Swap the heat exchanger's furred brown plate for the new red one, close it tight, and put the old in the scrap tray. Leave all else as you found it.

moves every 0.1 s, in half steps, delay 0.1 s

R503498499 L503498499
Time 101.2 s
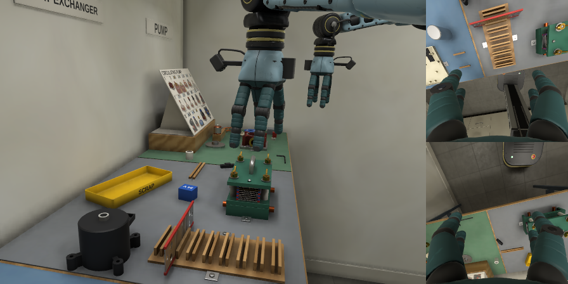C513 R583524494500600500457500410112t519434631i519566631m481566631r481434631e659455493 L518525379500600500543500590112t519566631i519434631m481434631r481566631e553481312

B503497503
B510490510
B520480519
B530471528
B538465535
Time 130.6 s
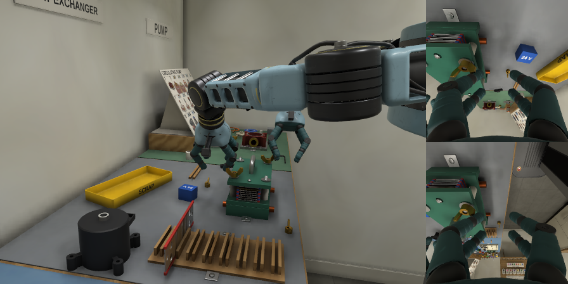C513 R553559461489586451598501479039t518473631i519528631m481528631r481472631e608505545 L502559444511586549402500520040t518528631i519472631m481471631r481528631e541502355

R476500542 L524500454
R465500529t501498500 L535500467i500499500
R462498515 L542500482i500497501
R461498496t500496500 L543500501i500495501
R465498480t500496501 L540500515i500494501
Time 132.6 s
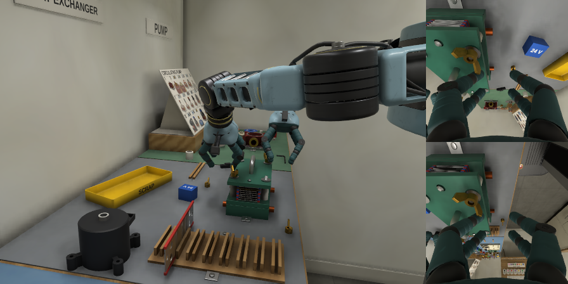C513 R548559455489587451598500479040t518472631i519528631m481528631r481472631e601506542 L507559449511586549402500521040t518528631i519472631m481471631r481528631e541502357

R530498512 L474498485
R533498523 L471498474
R526498535 L479498463
R514500545 L492498452i500503500
R499500547t501501500 L506500448
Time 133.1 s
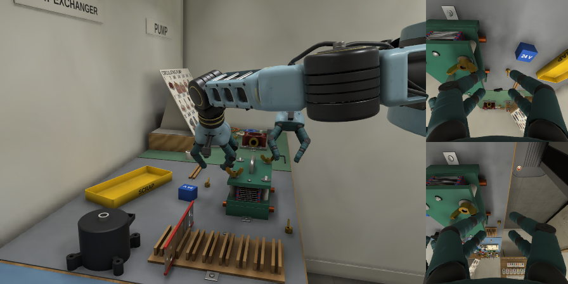C513 R553558460489586451598501479039t518473631i519528631m481528631r481472631e607505545 L502559445511586549402500520038t518528631i519474631m481471631r481528631e541502356

R482500545 L518500451i500500501
R470500536t501499501 L531502460i500498500
R462500522t500497501 L540500474i500496501
R460498505 L542500491i500495501
R463498488t500496500 L541498509i500493501
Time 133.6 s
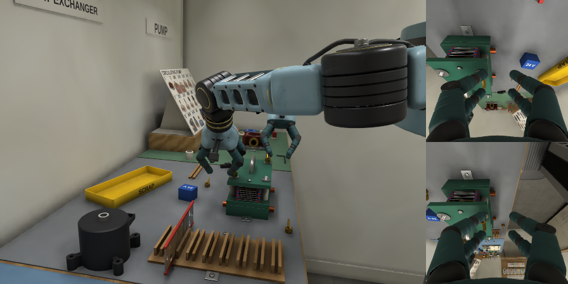C513 R548559468490586451598500479037t519475631i519528631m481528631r481472631e611504546 L507559436510587549402500520035t518528631i519477631m481471631r481528631e544502346

R469498473 L535498524i500493501
R480498461t500495500 L525498537i500492501
R494498453e463502484 L512498548i500491501
R508498449 L498498552i500493500
R522498453t499499501 L485498547i500496500
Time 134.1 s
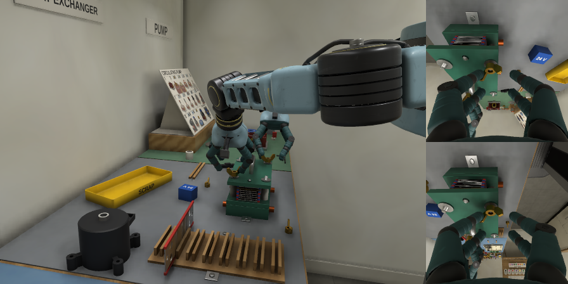C513 R543559461489587451598500479042t519470631i519528631m481528631r481472631e603505543 L512559443511587549402500521043t518528631i519469631m481471631r481528631e543502348

R533500461 L472498537
R540500474t499502500 L465498522i500502500
R543498490t500504500 L461498504i500505500
R541498509 L464498487i500507500
R534498526t500505499 L470498472i500507499
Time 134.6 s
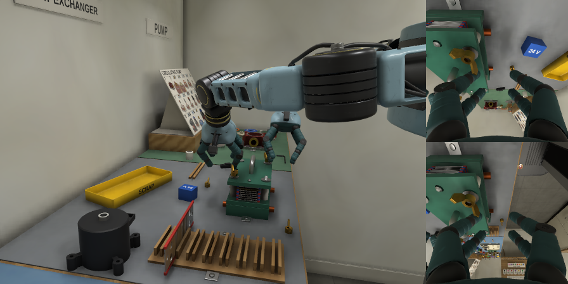C513 R550558456489587451598500479043t518468632i519528631m481528631r481472631e602506542 L506559449511586549402501521047t518528631i519465632m481471631r481528631e541503357

R524500539 L480498459i500507499
R511500545t500504499 L493500450i500507499
R496500548 L509500448i500506499e506490457
R482500545t501501500 L521502450i500504500e509492452
R470500536 L531500460
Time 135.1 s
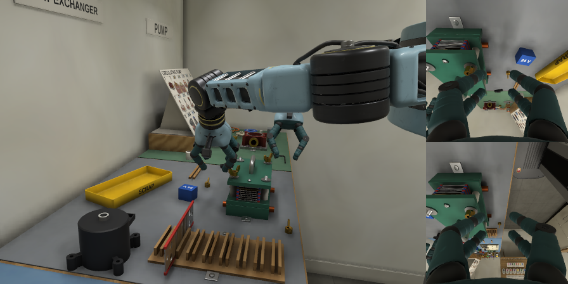C513 R553558465489586451598500479037t518474631i519528631m481528631r481472631e611503546 L503558440510586549402500520037t518528631i519475630m481471631r481528631e542502352

R463500521t501498500 L539500476i500498501
R461498504t500497501 L542498494i500496501
R462498486t500496501 L541498509i500494501
R470498472 L534498526i500493501
R481498460t500495501 L524498539i500492501
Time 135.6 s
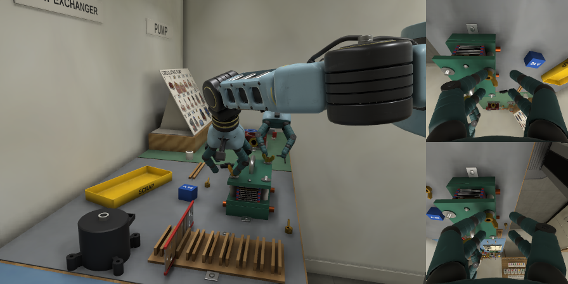C513 R545558467490587451598500479037t519475631i519528631m481528631r481472631e608504545 L511559437510587549402500521035t518528631i519477630m481471631r481528631e544501344

R494498453 L512498548i500491501
R508498449t500496500 L497498551i500493501
R522500453 L483498546i500496501
R533500461 L470498536
R541500477t499502500 L465498522i500502500
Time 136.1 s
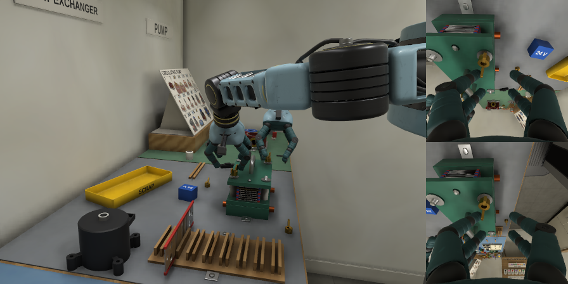C513 R545558457489587451598500479044t519468631i519528631m481528631r481472631e601506542 L511558447511587549402501521047t518528631i519466632m481471631r481528631e542502352

R543498492t499504500 L461498504i500505499
R541498509 L465498485i500506499
R534498526t500505499 L471498470i500507499
R524500539 L482498458i500507499
R510500547t500504499 L494498449i500507499
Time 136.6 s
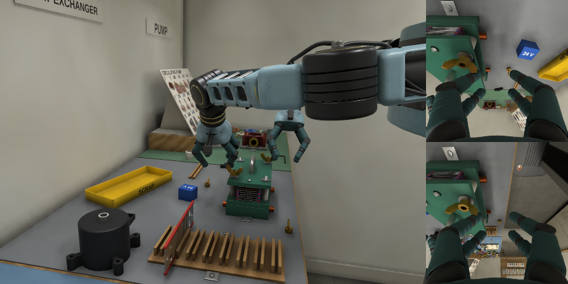C513 R553558458489586451598501479041t518470631i519528631m481528631r481472631e606505544 L503558446511586549402500521044t518528631i519468631m481471631r481528631e541502357

R496500548 L509500448
R479500546 L520502452i500503500
R469500535t501500501e497488501 L532502463
R461500520t501498501e481496494 L541500477i500498501
R460498503 L542498494i500496501
